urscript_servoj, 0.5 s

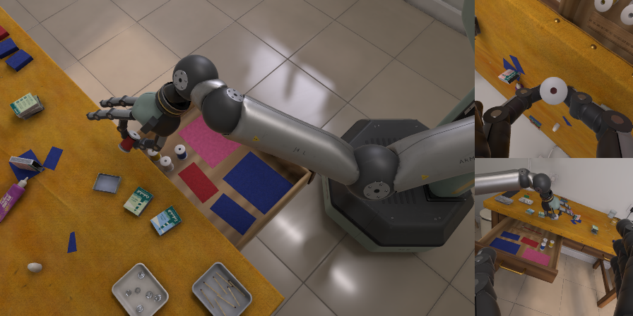R joints 7 54 36 138 -65 15 156, 469 -222 423, 60 78 -18, 77 -51 37, 126, tips 0 -75 145, 23 74 147, 0 74 147, -23 74 147. L joints 56 10 -23 65 -36 -73 29, 838 173 204, 67 8 -74, -69 45 -57, 12, tips 0 16 145, 23 -88 140, 0 -14 147, -23 -88 140. Torso joints 535. Camera 600 525 841, 2 -43 -90, -100 -1 -2
servoj([0.1164, 0.9343, 0.6242, 2.4110, -1.1355, 0.2569, 2.7262]) # right
rq_move(0) # right
set_thumb([0.000, -0.075, 0.145]) # right
set_index([0.023, 0.074, 0.147]) # right
set_middle([0.000, 0.074, 0.147]) # right
set_ring([-0.023, 0.074, 0.147]) # right
servoj([0.9835, 0.1715, -0.4034, 1.1386, -0.6347, -1.2762, 0.5069]) # left
rq_move(231) # left
set_thumb([0.000, 0.016, 0.145]) # left
set_index([0.023, -0.088, 0.140]) # left
set_middle([0.000, -0.014, 0.147]) # left
set_ring([-0.023, -0.088, 0.140]) # left
set_torso([0.535])

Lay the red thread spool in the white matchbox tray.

servoj([0.1155, 0.9338, 0.6255, 2.4106, -1.1360, 0.2578, 2.7256]) # right
servoj([1.0962, 0.3442, -0.6082, 0.9906, -0.7399, -0.8714, 0.0574]) # left
rq_move(255) # left
set_thumb([0.000, 0.011, 0.143]) # left
set_middle([0.000, -0.007, 0.144]) # left
